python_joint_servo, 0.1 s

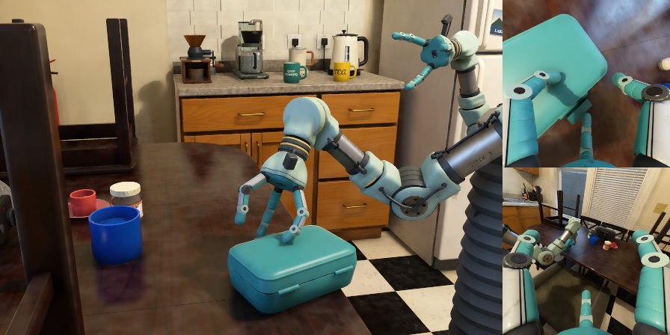R joints 36 27 3 132 -111 89 -105, 417 -96 360, 28 96 -7, 90 -29 -34, 142, tips 0 -82 147, 71 41 147, -71 41 147. L joints 41 4 29 95 -3 -129 -127, 489 538 88, 3 62 -79, 49 67 55, 89, tips 0 52 147, 47 -23 146, -46 -26 146. Torso joints 303. Camera 55 1215 464, 54 -79 -30, -83 -56 0
right.servo_j([0.628, 0.477, 0.053, 2.311, -1.934, 1.553, -1.840])
right.gripper.move(0.142)
right.move_thumb(0.000, -0.082, 0.147)
right.move_index(0.071, 0.041, 0.147)
right.move_middle(-0.071, 0.041, 0.147)
left.servo_j([0.714, 0.077, 0.501, 1.663, -0.045, -2.246, -2.211])
left.gripper.move(0.089)
left.move_thumb(0.000, 0.052, 0.147)
left.move_index(0.047, -0.023, 0.146)
left.move_middle(-0.046, -0.026, 0.146)
torso.move(0.303)

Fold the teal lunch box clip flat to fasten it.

right.servo_j([0.629, 0.476, 0.051, 2.309, -1.936, 1.553, -1.839])
left.servo_j([0.708, 0.080, 0.501, 1.660, -0.039, -2.235, -2.210])
left.gripper.move(0.083)
left.move_thumb(0.000, 0.050, 0.147)
left.move_index(0.042, -0.025, 0.147)
left.move_middle(-0.042, -0.024, 0.146)
